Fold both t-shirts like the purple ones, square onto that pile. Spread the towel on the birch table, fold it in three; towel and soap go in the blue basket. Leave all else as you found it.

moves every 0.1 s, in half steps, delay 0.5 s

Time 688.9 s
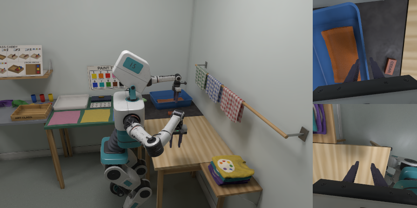C526 R536727547499599514400500491047e500672473 L554736749499600509528509404042e482675727

L502500499500500500500
L500502500
hold
hold
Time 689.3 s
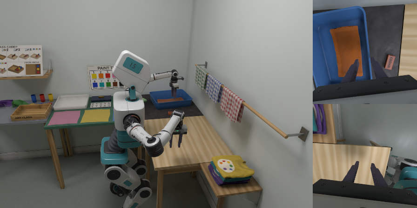C526 R536727547499599514400500491047e500672473 L549727752504600508530507405048e474673731

hold
L484494509502496496506
L466488519502494493512
L453484525502494490500
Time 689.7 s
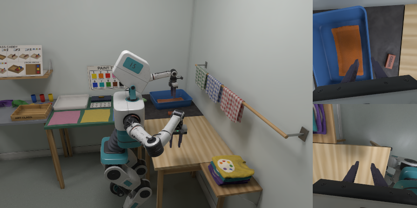C526 R536727547499599514400500491047e500672473 L548726752505600508531507405048e473673731

L450486527502494490515
L447488530501492492500
L445490531501492492507
L442492531502492490500
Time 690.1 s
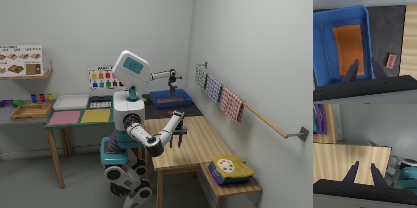C526 R536727547499599514400500491047e500672473 L546726754506599509533507406048e471673732

L439494531502492490507
L439494533502492490500
L439494533502494490506
L439498531502494493500
